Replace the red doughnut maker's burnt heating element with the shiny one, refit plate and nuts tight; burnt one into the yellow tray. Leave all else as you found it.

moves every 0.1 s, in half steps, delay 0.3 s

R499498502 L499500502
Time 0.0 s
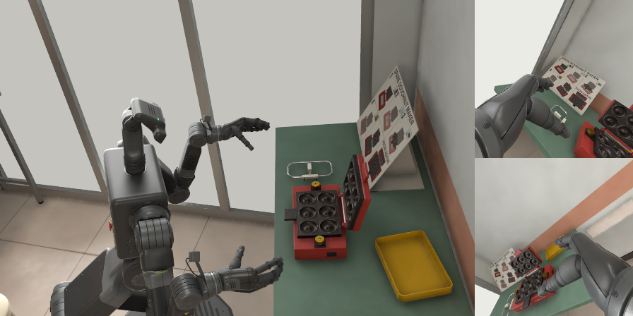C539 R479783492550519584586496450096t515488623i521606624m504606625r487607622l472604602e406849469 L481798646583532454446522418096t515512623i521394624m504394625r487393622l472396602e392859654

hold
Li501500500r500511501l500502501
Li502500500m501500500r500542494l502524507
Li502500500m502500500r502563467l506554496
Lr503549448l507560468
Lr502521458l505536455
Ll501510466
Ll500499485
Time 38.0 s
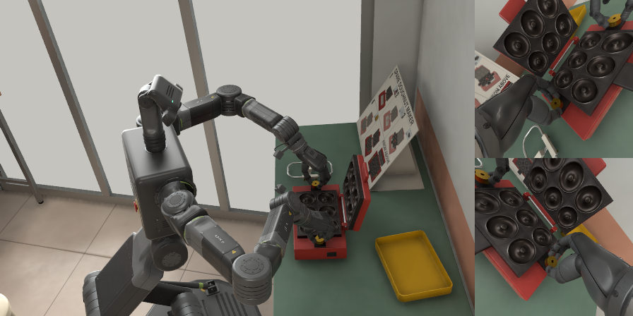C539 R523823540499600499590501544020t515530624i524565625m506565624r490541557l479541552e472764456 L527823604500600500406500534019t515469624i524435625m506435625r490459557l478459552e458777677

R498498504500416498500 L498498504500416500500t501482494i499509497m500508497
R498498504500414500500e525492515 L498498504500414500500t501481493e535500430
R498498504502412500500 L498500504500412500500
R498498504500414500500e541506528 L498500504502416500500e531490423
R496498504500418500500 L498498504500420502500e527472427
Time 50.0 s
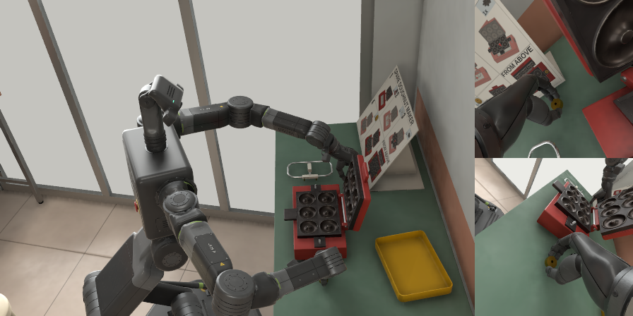C539 R523840514499600500505500600022t515529624i524565625m506565625r490543556l478542551e463768451 L559836620500600500400500505019t515470624i524436625m507435625r490457556l478458551e466780661

Rt500492500i500507500m500508500r500500503l500499504 Lt500501500i500499500
Ri500506500r500499504l500499503 Li500498500m500498500
R498498502m500504501r500498507l501498506 Lt500502499i500498500m500498500
Rt500498501r500499504 Lt500504500i500496500m500495500r500500501
Ri500501500r500500503l500500503 Lt500509500i500492500m500492500r500503503l500501501
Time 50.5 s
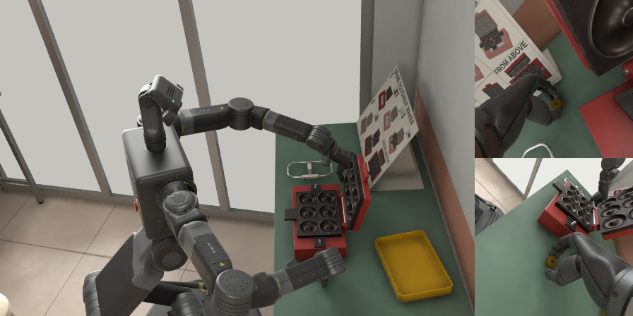C539 R523840514499600500505500600036t515522624i524572625m506573625r490543558l478541553e463768451 L559840620500600500400500505023t515472624i524434625m506434625r490457556l478458551e466781661

Rr500500502l500500502 Lr500502506l501502505
Lr500501504l501503505
Lr500500506l501502505
R498490500r500499501 L498490500l500500503
R498476500 L498474500r500500504l500500503
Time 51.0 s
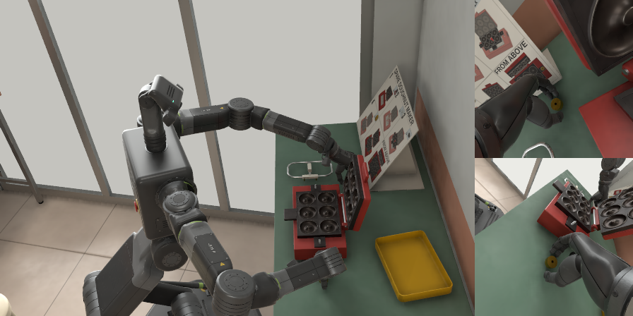C539 R523840514499600500505500600042t515518625i524575625m506575626r490541564l478539558e463768451 L559840620500600500400500505039t515480624i524427625m506426626r490460559l478459552e466781661

R496460502500502498500r500499501 L494458500500504500500i499499500
R492452502500500492500 L488452505502510502500
R488448501499500484500 L478454507504520504500l500500501
R480446499499500474500 L466456507508532506500
R470444499497502466500 L454456510512542509500
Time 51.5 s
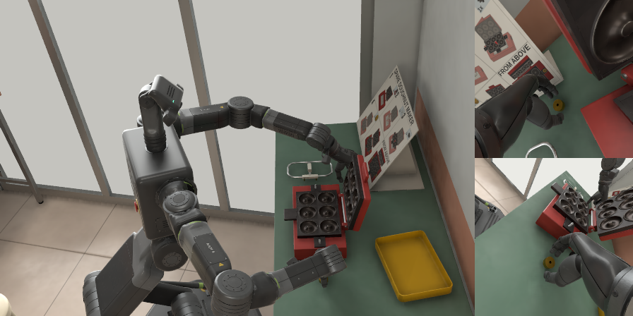C539 R523836514500600500505500600042t515518625i524575625m506575626r490540566l478539559e462768451 L559836620500600500400500506042t515482624i524425625m506425626r490460566l478461559e466779661

R456442498496502458500 L444452508517554511500
R446442494496500458500t500505500i500497501m500495500e395516473 L436448509521560513500t500496500i500504500m500505500
R440446493498498462500t500506500i500496501e389524479 L432448507523566511500i500505500
R442454495499498468500i500495500m500496500 L430450505525568511500t500496500i500505500m500506500
R454464496499498476500t501505499m500497499 L432454501524568509500t500496500i500505500m500504500
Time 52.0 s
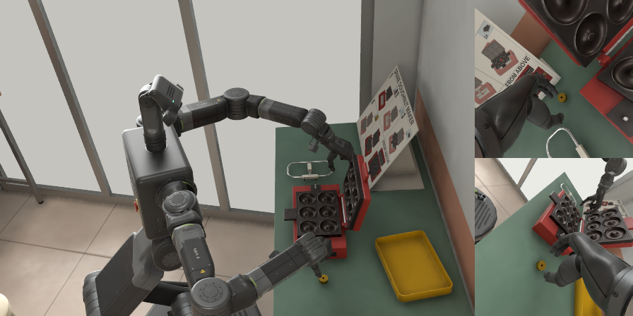C539 R518824514522597498506501600042t515518625i524575625m506575626r490540566l478539559e447768445 L550825622496599509406493533042t515482624i523425625m506425626r490460566l478461559e463774669

R468474497499500484500t500501500m500499500 L432456499526568509500e489462517
R484486499 L432462495528568507500t500499500i501500500
L432466493530568503500t500496499i500502499m500503499
L431472489532566501500t500501500i500501500m500501500
L433476487532566499500t500498500m500501499
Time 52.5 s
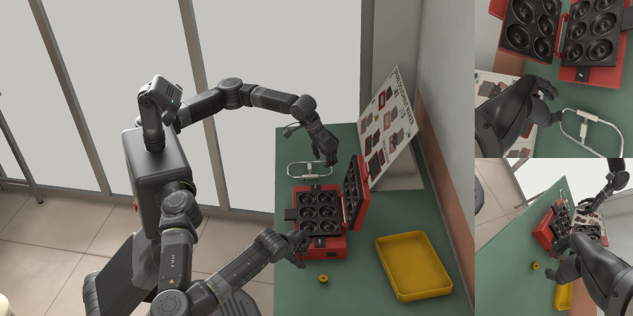C539 R507813512546589497505501600029t515526624i524570625m506569625r490540566l478539559e426772443 L534814624500595531438475574029t515476624i523432625m506432626r490460566l478461559e460766675

L435480483532566497500t501491498i499504499m500504498r500500498l501500498
L435486481532564495500t500501500i500499500m500499500r499500500l501500500e494472504
L437490477534564491500t500502501i500499500r500500501e496470500
L437496473534564489500r500500501l500500501
L439500469533562487500
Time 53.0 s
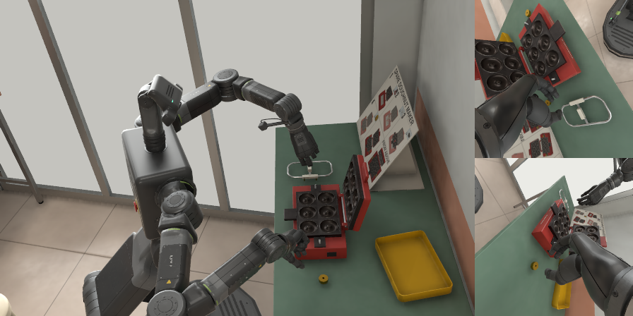C539 R507813512547588497506500600030t515525625i524570625m506569626r490540566l478539559e425773443 L519807622524584549485453587022t515472623i523434625m506435624r490460565l479461559e457760678

L440508465533560485500
L444514460535560480500
L446522454535560476500
L448528448535558472500
L451536442535554468500
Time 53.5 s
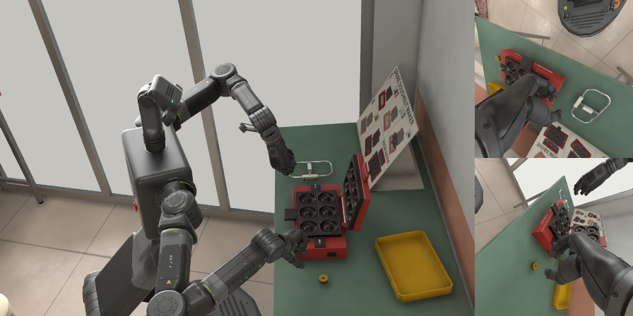C539 R507813512547588497506500600030t515525625i524570625m506569626r490540566l478539559e425773443 L506805614559565548521430568026t515474624i523433625m506433625r490460566l479461559e457754677

L455544434534552464500
L461548432530548465500
L467550433528540465500
L475550439524532465500e540548402
L479548443519526467500e530576417
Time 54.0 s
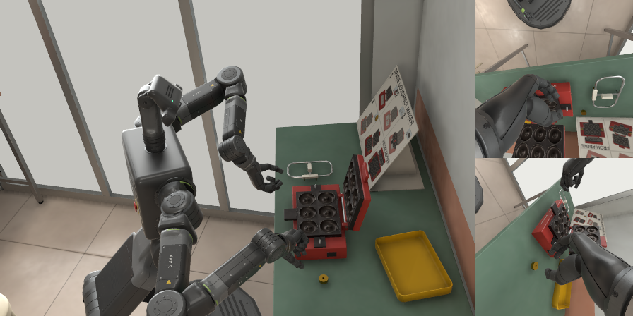C539 R507813512547588497506501600030t515525625i524570625m506569626r490540566l478539559e425773443 L495812600590534527525408531026t515474624i523433625m506433625r490460566l479461559e463753666

L484546445517524469500e519598429
L486546447515520469500e509602434
L488544450513516471500e501594440
L492534460509512478500e496570454
L495522474507508486500e495546472
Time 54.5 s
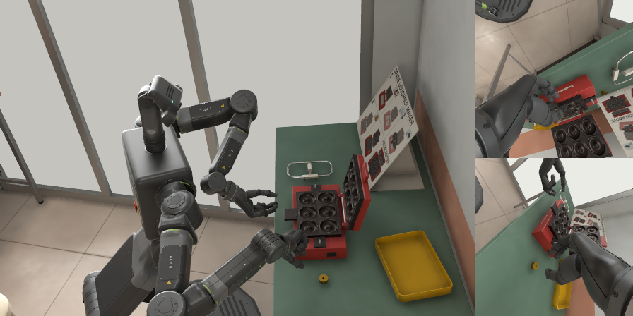C539 R507813512547588497506500600030t515525625i524570625m506569626r490540566l478539559e425773443 L489824582600500503500400506026t515474624i523433625m506433625r490460566l479461559e472771641

Le496526492
L500504498502502498500e496522502
Le496520508
hold
hold
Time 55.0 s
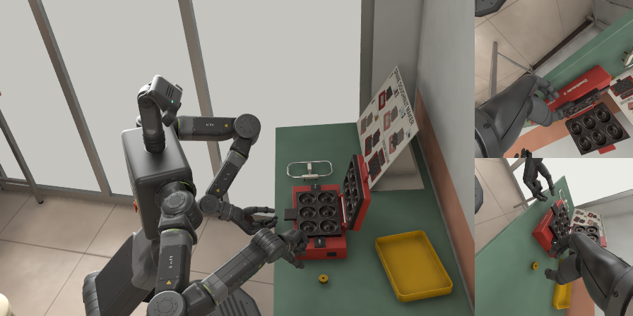C539 R507813512547588497506500600030t515525625i524570625m506569626r490540566l478539559e425773443 L487830575599486495486401500026t515474624i523433625m506433625r490460566l479461559e471782635

hold
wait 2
R502498504
L502500504
R502500502
hold
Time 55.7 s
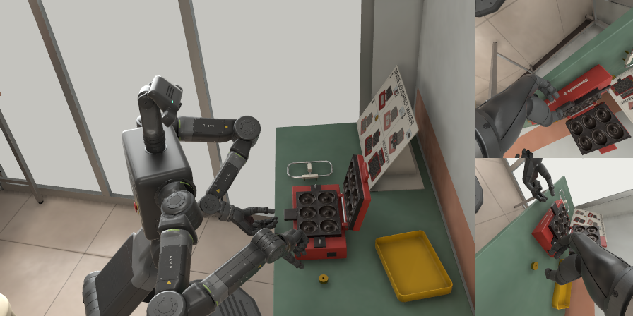C539 R507813512547588497506500600030t515525625i524570625m506569626r490540566l478539559e425773443 L487830575599486494486401500026t515474624i523433625m506433625r490460566l479461559e471785636

hold
hold
L518496499e495514514
L536494498e491522526
L548492500e489526532
L546492500t500496500i500501500m500502500e489524528
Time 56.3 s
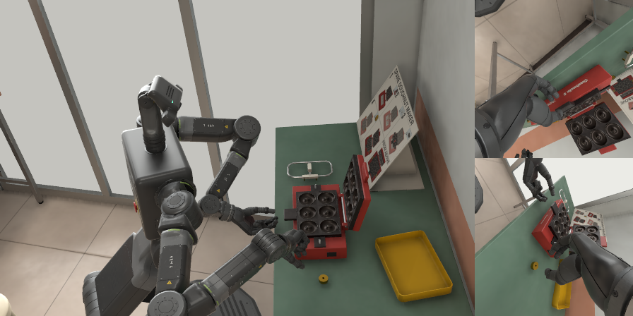C539 R507813512547588497506500600030t515525625i524570625m506569626r490540566l478539559e425773443 L489830575599486494486401500026t515474624i523433625m506433625r490460566l479461559e471785637

L540492500t500494500i500503500m500504500e489526525
L534494499498500498500t500494500m500504500e489526519
R500498502 L522496501t500495500i500503500m500504500e493518512
Lt500496500i500503500m500504500e496508504
Lt500496500i500503500m500504500
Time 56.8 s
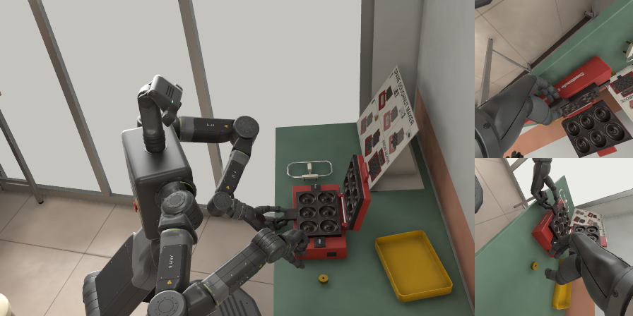C539 R507813512547588497506500600030t515525625i524570625m506569626r490540566l478539559e425773443 L498828574599486495486401500019t515470624i523435625m506436625r490460566l479461559e468790643

Lt500495500i500504500m500499500
Lt500495500i500504500m500499500
Lt500495500i500499500
Lt500498500i500501500m500501500
Lt502480491i498511496m499510495r500500499l500500499
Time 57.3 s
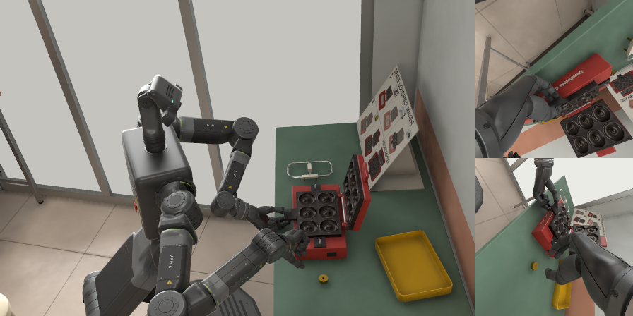C539 R507813512547588497506500600030t515525625i524570625m506569626r490540566l478539559e425772443 L500828574599486495486401501009t515462625i524439626m506438625r490460566l479461559e467793645

Lt505462478i497522491m499520490r500500497l500500497
Lt508452463i495529485m498526484l501500497
Lt508453465m498525486r500500497
Lt508453464r500500497l501499498
Ll501499498
Lr500500497l500500498
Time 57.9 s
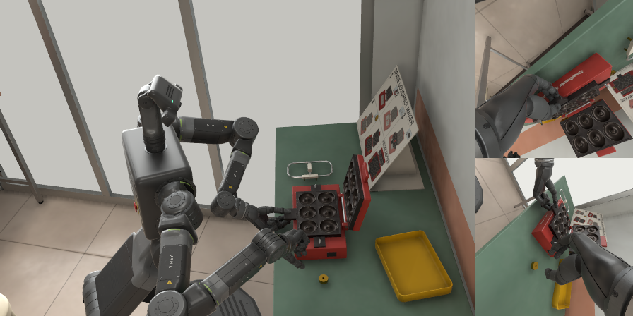C539 R507813512547588497506500600030t515525625i524570625m506569626r490540566l478539559e425772443 L500828574599486495486401501003t516459624i525440625m508440624r490460563l479461557e467792645

Ll500500498
L498494500500500498500r500499497l500500498
L498488500500502492500e498508500
L500478500499502488500i494528486r500499498l500499498e496514502
L500474502497500486500e494516504
L500470502497500486500e494510502
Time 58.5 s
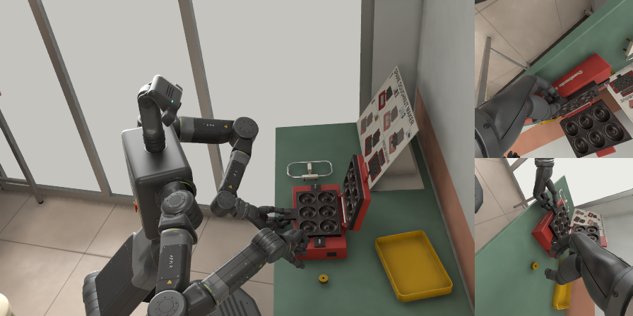C539 R507813512547588497506500600030t515525625i524570625m506569626r490540566l478539559e425772443 L500828574599486495486401501003t515458623i524440625m505440624r490460559l479460553e467792645

L500468502r499499499l500499499e496508502
L500466502500500492500e496510504
L500462502e492516504
L500458504e490522506
L498460510500498498500e492516506
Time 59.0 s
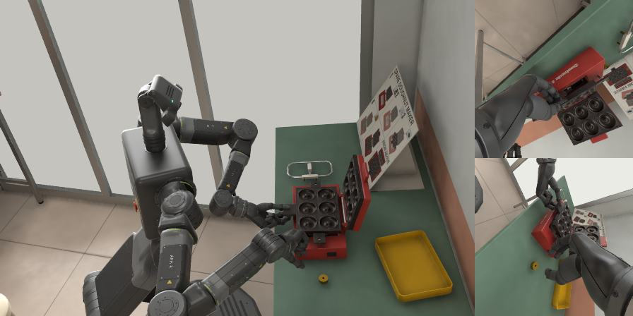C539 R507813512547588497506500600030t515525625i524570625m506569626r490540566l478539559e425772443 L500822574597478494478402502004t515459624i525441625m505440624r490459557l478459551e466795646

R503498514502498502500 L497468526500494498500e494508510
R509492532504496506500 L494474546500488496500
R517492557505494512500 L493480568500480496500
R524492581505492514500 L492480586500476496500
R524496599507492512500 L494480598500474496500
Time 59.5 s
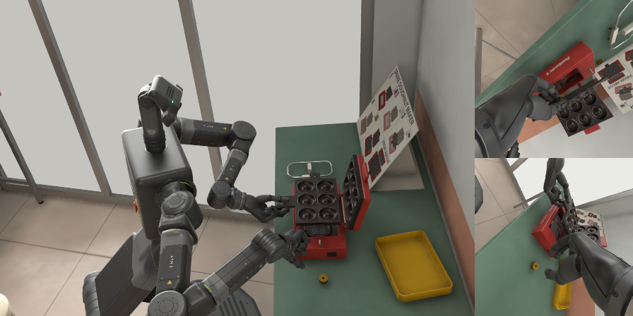C539 R507813513546589498505500600030t515525625i524570625m506569626r490540566l478539559e426773443 L500814576597478496478402501004t516459624i525441625m505440624r490458556l478458551e464799649

R523500607506494508500 L496480602500472496500
R519504609504496504500 L499480604500472498500
R517506609 L500480602500474498500
R513510610500502496500 L502482602500478496500
R511512610500504492500e605482559 L506484602500480496500
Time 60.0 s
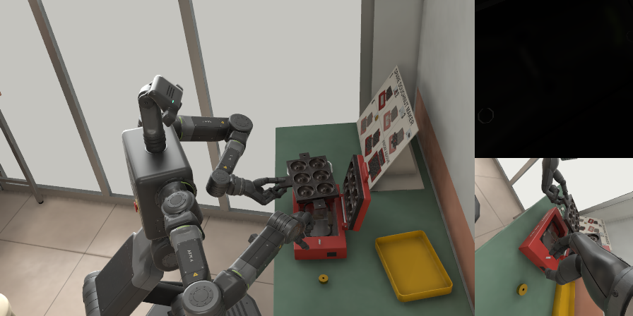C539 R513812535537593505500495600030t515525625i524570625m506569626r490540566l478539559e455767448 L498809599596477516477403496004t516459624i525441625m505440624r490458556l478458551e460797663

R509514610498506490500 L511486604500480496500
R509514606495506486500 L515488603500482496500
R506514592493508486500 L519492603502486496500t508452464i494528485m499524487r500499499
R505510570495506488500 L523492603502490496500
R502504544498504492500 L527494603
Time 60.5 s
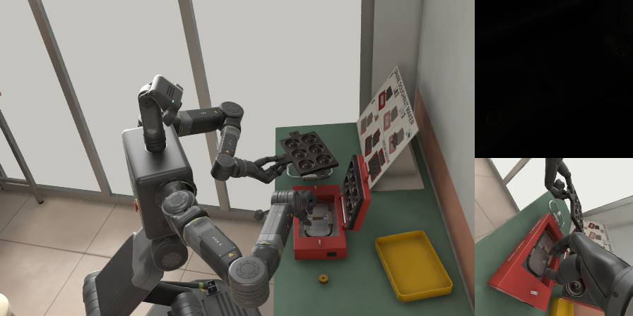C539 R516815558540592503501496600030t515525625i524570625m506569626r490540566l478539559e476764459 L500806622592477532478403493004t516459624i525441625m505440624r490458556l478458551e453794677

L530496601
R498498504 L534500601500502498500
L536502598500506498500
L540506598502510498500
L542508598502516498500
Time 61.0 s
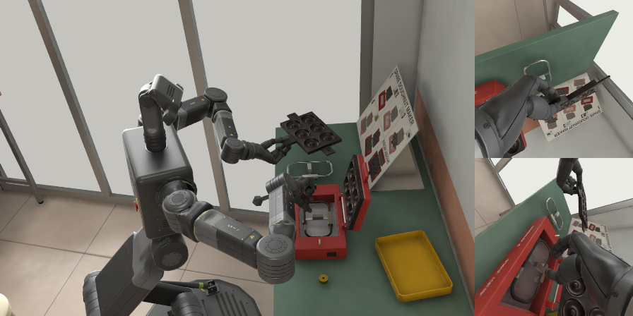C539 R518818573547588498505499600030t515525625i524570625m506569626r490540566l478539559e490764473 L507806650589476539478403491004t516459624i524441625m507440625r490457556l478458550e433786698

L544512598502522498500
L546512598502526498500
L546512594502530498500
L548514594502534498500
L544514586500534498500
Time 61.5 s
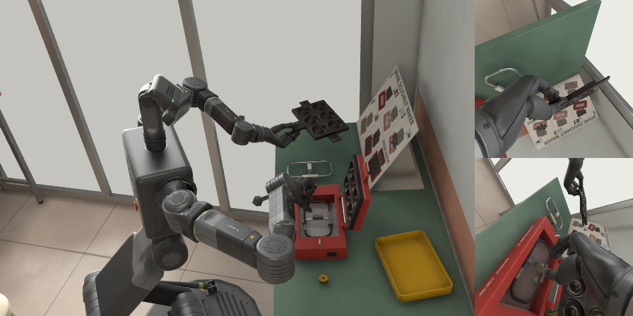C539 R518818573547588498505499600030t515525625i524570625m506569626r490540566l478539559e490764473 L517808671592476530477403493004t515459624i524441625m507440625r490457556l478458550e417780707

L537514576500532498500
L531508559500528498500
L522506543502522498500
L513500523502514498500
L506498510
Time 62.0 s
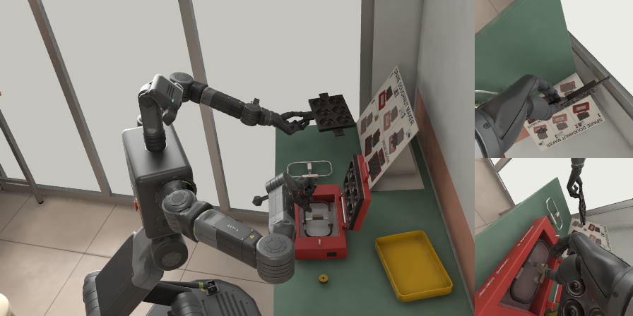C539 R518818574547588498505499600030t515525625i524570625m506569626r490540566l478539559e490764473 L528812692597476506476403499004t515459624i524441625m507440625r490457556l478458550e407776710

hold
hold
hold
hold
hold
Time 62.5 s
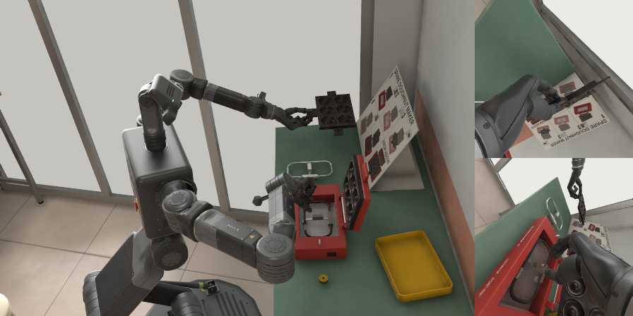C539 R518818574547588498505499600030t515525625i524570625m506569626r490540566l478539559e490764473 L531814698597477495477403501004t515459624i524441625m507440625r490457556l478458550e408774710

hold
R498498496 L498490496
R498498494
L498490496500500496500
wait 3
R506514498498502500500
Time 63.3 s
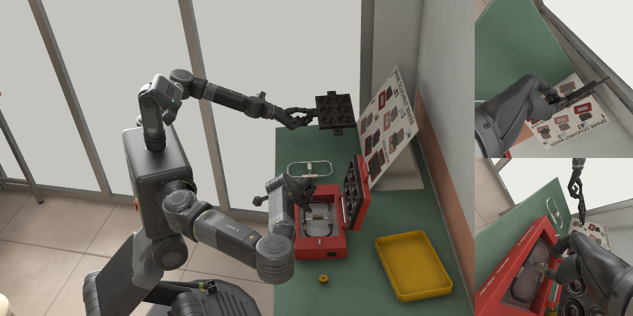C539 R518818573547588498505499600030t515525625i524570625m506569626r490540566l478539559e490764472 L531814697597476496476403501004t515459624i524441625m507440625r490457556l478458550e408773710

R514530497
R520540497
R520538497
R518534497
R514530497t500503500i500497500m500497500
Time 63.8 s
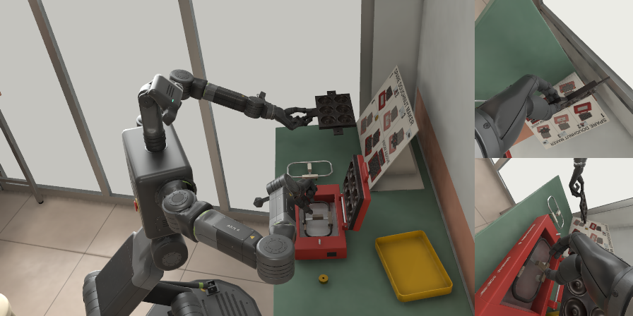C539 R519821573547588497506500600030t515525625i524570625m506569626r490540566l478539559e490765473 L531814697597476496476403501004t515459624i524441625m507440625r490457556l478458550e408774710

R514526497t500505500i500495500m500495500
R512522497t500506500i500495500m500494500
R508514498t500505500i500495500m500494500
Rt500505500i500495500m500494500
Rt500505500i500495500m500494500
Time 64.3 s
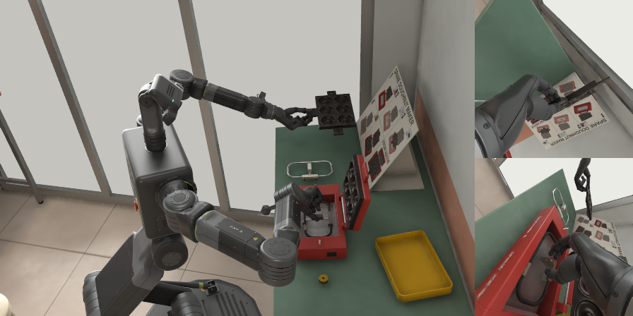C539 R524829573547588497506500600025t515527625i524567625m506567626r490540566l478539559e491769474 L531814697597476496476403501004t515459624i524441625m507440625r490457556l478458550e408774710

Rt500505500i500495500m500494500
Rt500500499i500495500m500499499
Rt500505498i500498499m500497498
Rt501514496i499495498m500493497r500501498l501500499
Rt502522493i498492497m500490496r500500497l501500497
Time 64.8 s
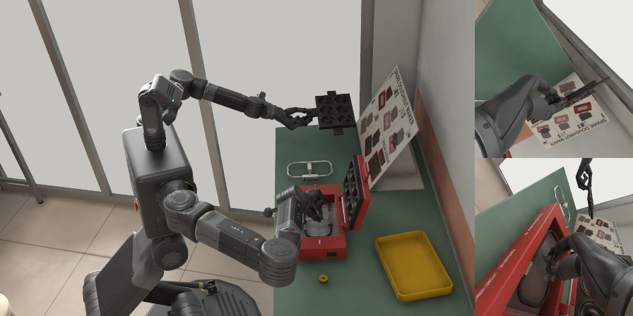C539 R525831573547588497506500600012t515533625i524560626m506559627r490540566l478539559e491770474 L531814697597476496476403501004t515459624i524441625m507440625r490457556l478458550e407774710

Rt502524492i498490497m499489495r500500497
R498498498i498490496m499488494r500500497l501500497
Rr500500497
R498488498r500500497l500500498
R498472498
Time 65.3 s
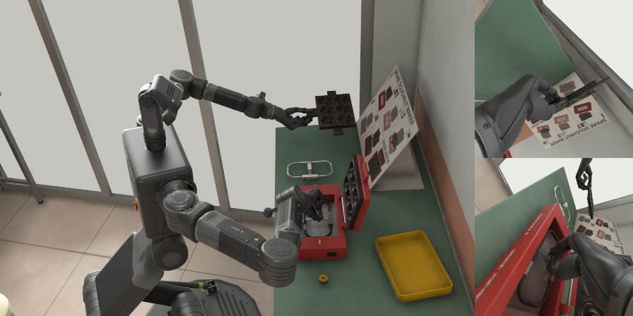C539 R525831573547588497506500600009t515535625i524559626m506559626r490540563l479539557e491770474 L531814697597476496476403501004t515459624i524441625m507440625r490457556l478458550e407774710

R498456498r500501497l500500498e498474496
R498450498
R498448498
R498448498r499501498l500501499
R498448490
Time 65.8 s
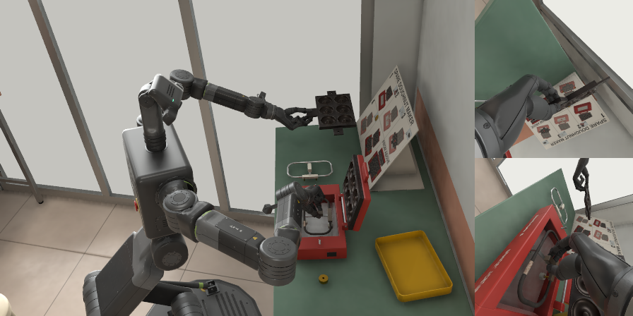C539 R525826572547588497506500600009t515535625i524559625m506558626r490540558l479539553e491768474 L531814697597476496476403501004t515459624i524441625m507440625r490457556l478458550e407774710

R497450472500498500500
R496452446500494500500r500502499l500501499
R494448420500492500500
R496446402500490500500
R499446394500490500500
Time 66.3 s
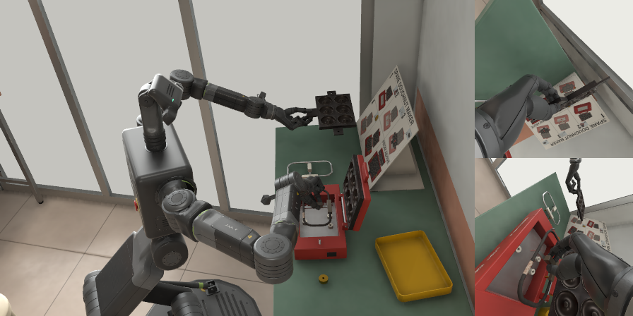C539 R525814569547588497505500600009t515535625i524559625m506558626r490542557l478540552e489763471 L531814697597476496476403501004t515459624i524441625m507440625r490457556l478458550e407774710

R505452392500492500500
R513454389500492500500
R521460391498492500500
R533466390498494500500 Lt510452463i495527486
R545478396
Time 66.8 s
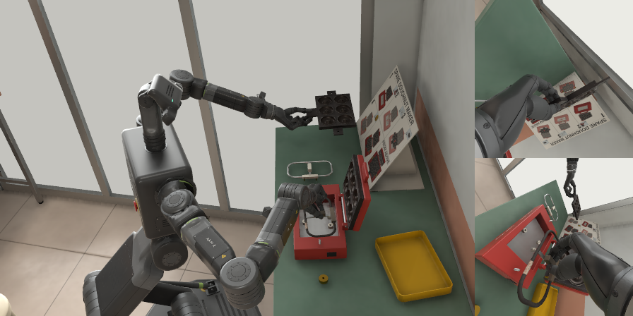C539 R525802546547588501497500600009t515535625i524559625m506558626r490543556l478541551e470763455 L531813697597476496476403501004t515459624i524441625m507440625r490457556l478458550e407774710

R560490403
R575504419
R587516436500502500500
R596528456500504500500
R601538472498508500500e559488531 Le500506500
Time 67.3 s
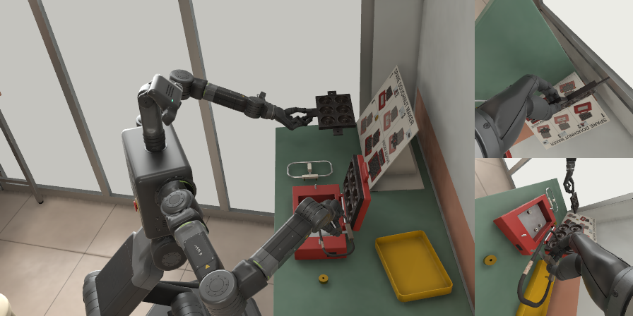C539 R538797519547588503494500600009t515535625i524559625m506558626r490543556l478541551e458765449 L531813697597476495476403501004t516459624i524441625m507440625r490457556l478458550e408774710

R604544489498510500500e570486541
R604544501498510498500
R603548513500510498500
R599550522500512498500
R597550530500512498500
